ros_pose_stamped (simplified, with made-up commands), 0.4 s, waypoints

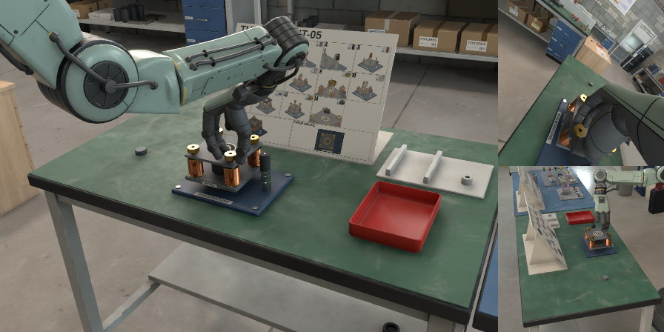R 614 94 111, 1 0 -100, -7 100 0, 30, tips 20 32 149, 30 80 150, 8 81 150, -13 49 80. Base. Camera 18 -589 565, 60 64 -47, 71 -71 -5
pose: {position: {x: 0.6137, y: 0.0938, z: 0.1113}, orientation: {x: -0.035, y: 0.999, z: 0.000, w: 0.007}}
gripper: {position: 0.0299}
thumb: {thumb_x: 0.0198, thumb_y: 0.0315, thumb_z: 0.1488}
index: {index_x: 0.0305, index_y: 0.0804, index_z: 0.1497}
middle: {middle_x: 0.0082, middle_y: 0.0807, middle_z: 0.1497}
ring: {ring_x: -0.0135, ring_y: 0.0486, ring_z: 0.0798}
base: {forward: 0.0000, left: 0.0000, turn_left: 0.000}

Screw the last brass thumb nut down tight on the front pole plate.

pose: {position: {x: 0.6144, y: 0.0931, z: 0.1123}, orientation: {x: -0.211, y: 0.978, z: -0.002, w: -0.001}}
gripper: {position: 0.0302}
thumb: {thumb_x: 0.0200, thumb_y: 0.0311, thumb_z: 0.1488}
index: {index_x: 0.0305, index_y: 0.0809, index_z: 0.1497}
middle: {middle_x: 0.0082, middle_y: 0.0814, middle_z: 0.1497}
ring: {ring_x: -0.0135, ring_y: 0.0486, ring_z: 0.0799}
